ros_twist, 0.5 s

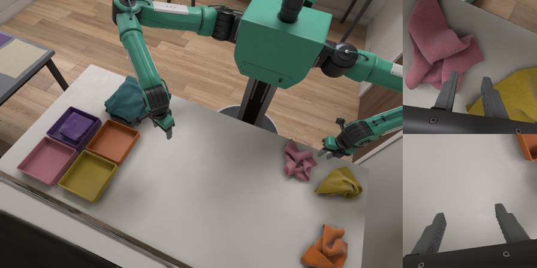R 569 -295 206, 0 0 -100, -35 -94 0, 70. L 334 370 111, 2 -11 -99, -21 97 -11, 33. Base. Camera 978 22 1049, -47 -17 -86, -40 91 4

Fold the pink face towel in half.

right_twist: {linear: {x: 0.000, y: 0.000, z: 0.000}, angular: {x: 0.00, y: 0.00, z: 0.00}}
right_gripper: {position: 0.070}
left_twist: {linear: {x: -0.013, y: 0.009, z: -0.068}, angular: {x: 0.00, y: -0.02, z: -0.18}}
left_gripper: {position: 0.033}
cmd_vel: {linear: {x: 0.000, y: 0.000}, angular: {z: 0.000}}
